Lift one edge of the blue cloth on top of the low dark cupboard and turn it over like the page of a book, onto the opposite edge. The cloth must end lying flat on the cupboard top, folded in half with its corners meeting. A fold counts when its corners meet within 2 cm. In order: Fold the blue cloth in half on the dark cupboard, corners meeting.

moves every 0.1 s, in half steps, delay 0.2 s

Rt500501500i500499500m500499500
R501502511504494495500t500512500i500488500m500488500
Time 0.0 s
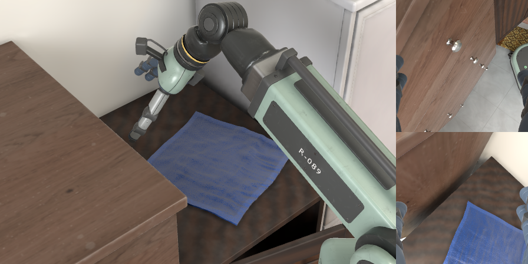C541 R471685476441578519508482598126t500425646i512574647m488574647e522646446 L462684355489582557589534469126t500575645i512426647m488426647e492643316

R503508528510486487500
R505514542516478480500t500510499i500490499m500490499
R505518549521472476500t500507499i500490499m500490499
R505520552523470474500t500506500i500489500m500489500 L498498499
R507520553523470474500t500506500i500488500m500488500
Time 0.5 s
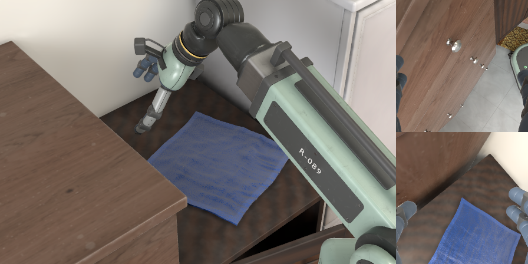C541 R472687482446582519495474597103t500439645i512559647m488559647e519645451 L462684356489582557589534469126t500575645i512426647m488426647e492644316

R506520553520470475500t500506500i500488500m500488500
R506518553521472476500t500507500i500488500m500488500
R505518552521472476500t500508500i500488500m500488500
R505518549521474476500t500509500i500488500m500488500
R503514538516478480500t500509500i500488500m500488500
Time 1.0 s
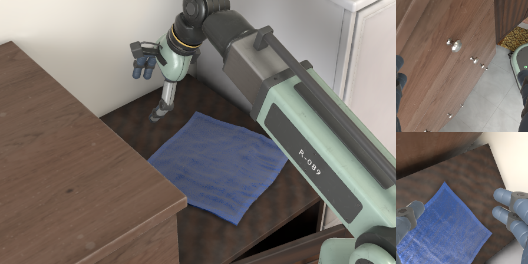C541 R474691493457587522470463588074t500449646i512541647m488541647e514645461 L462684355489582557589534469126t500575645i512426647m488426647e492643316

R503508522t500509500i500495500m500495500
Rt500509500i500496500m500496500
Rt500512500
Rt500503499i500496499m500496499
Rt500511498i500489498m500489498
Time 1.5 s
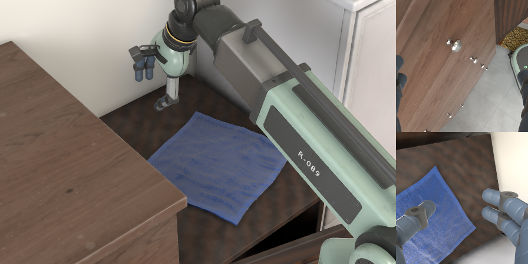C541 R475693498462589524458460582050t500464646i512530647m488530647e512646464 L462684355489582557589534469126t500575645i512426647m488426647e492643316

Rt500504499i500497499m500497499
Rt500514497i500492498m500492498
R498496499t500500501i500505501m500505501
hold
hold
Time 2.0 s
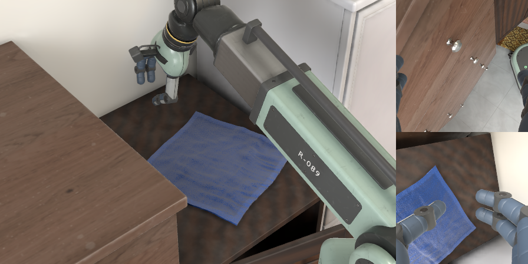C541 R474693498462589524458460582030t500475644i512523645m488523645e512646464 L462684355489582557589534469126t500575645i512426647m488426647e492643316

Rt500497501
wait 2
R500522513499492494500
R501548528495484486500
R503576545493474479500
R502592555491468475500
